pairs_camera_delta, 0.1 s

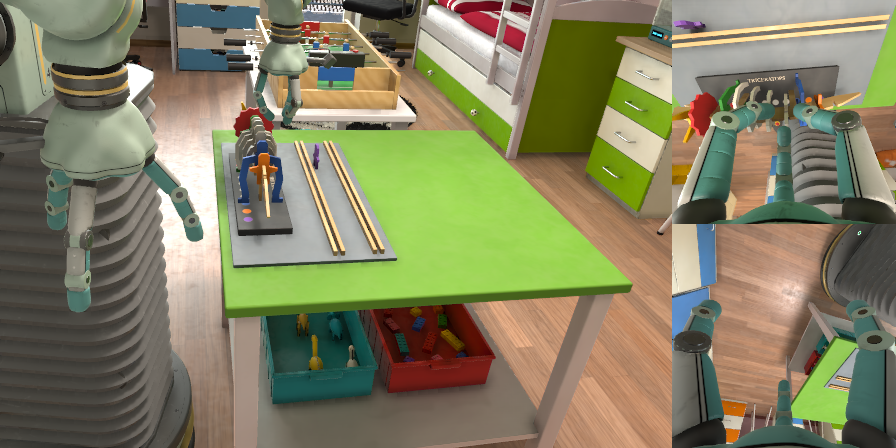R -220 20 584, -9 86 51, 2 -51 86, 142, tips 0 -82 147, 71 41 147, -71 41 147. L -113 -226 1225, -10 86 50, 60 45 -66, 26, tips 0 21 146, 18 -10 146, -18 -10 147. Base. Camera 650, 9 -86 -51

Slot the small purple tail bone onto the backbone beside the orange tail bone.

R: position x=+0 y=+0 z=+0 rotation rx=-0.1 ry=+0.0 rz=-0.1 | L: position x=+13 y=-12 z=+34 rotation rx=+1.1 ry=-10.3 rz=-6.0 thumb thumb_x=+0 thumb_y=+0 thumb_z=+0 index index_x=+0 index_y=+0 index_z=+0 middle middle_x=+1 middle_y=+0 middle_z=-1 | base forward=+0 left=+0 turn_left=+0.0
